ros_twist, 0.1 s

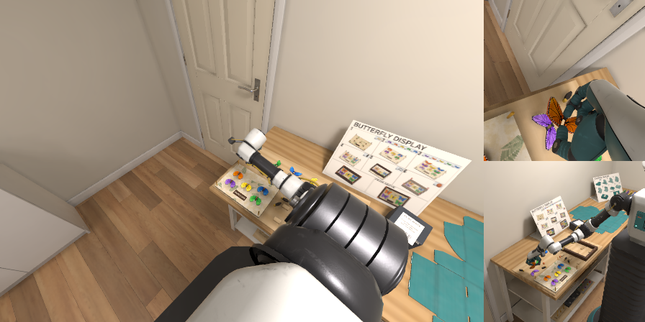R 437 -537 83, -4 2 -100, 65 -76 -4, 6, tips 18 32 107, 18 61 108, 6 45 64, -10 42 58, -22 41 52. Base. Head -46 49. Camera 46 -62 739, 46 -47 -75, -72 -70 0

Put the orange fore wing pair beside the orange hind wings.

twist: {linear: {x: -0.026, y: 0.202, z: -0.019}, angular: {x: -0.12, y: -0.10, z: -1.00}}
gripper: {position: 0.000}
thumb: {thumb_x: 0.000, thumb_y: 0.000, thumb_z: 0.000}
index: {index_x: 0.000, index_y: 0.000, index_z: 0.000}
middle: {middle_x: 0.000, middle_y: 0.000, middle_z: 0.000}
ring: {ring_x: 0.000, ring_y: 0.000, ring_z: 0.000}
little: {little_x: 0.000, little_y: 0.000, little_z: 0.000}
cmd_vel: {linear: {x: 0.000, y: 0.000}, angular: {z: 0.00}}
head: {pan: 0.00, tilt: 0.00}
